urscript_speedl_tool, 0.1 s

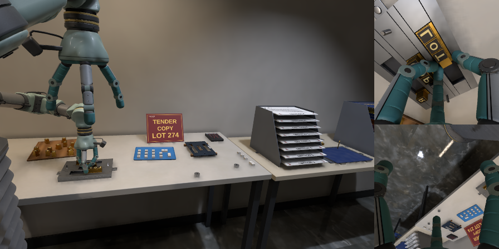R -203 108 442, 0 100 0, -43 0 90, 142, tips 0 -82 147, 71 41 147, -71 41 147. L -415 481 858, 4 100 -9, 23 -10 -97, 19, tips 0 36 147, 2 -4 144, -11 -2 147. Base. Camera 519, 2 29 96, 100 -6 0

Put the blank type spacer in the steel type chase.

speedl(in_tool([0.000, 0.000, 0.000, 0.00, 0.00, 0.00]), a=5) # right
rq_move(0) # right
set_thumb([0.000, 0.000, 0.000]) # right
set_index([0.000, 0.000, 0.000]) # right
set_middle([0.000, 0.000, 0.000]) # right
speedl(in_tool([0.000, 0.000, 0.000, 0.00, 0.00, 0.00]), a=5) # left
rq_move(219) # left
set_thumb([0.000, 0.000, 0.000]) # left
set_index([0.085, 0.004, 0.021]) # left
set_middle([0.000, 0.000, 0.000]) # left
set_base([0.000, 0.000, 0.00])
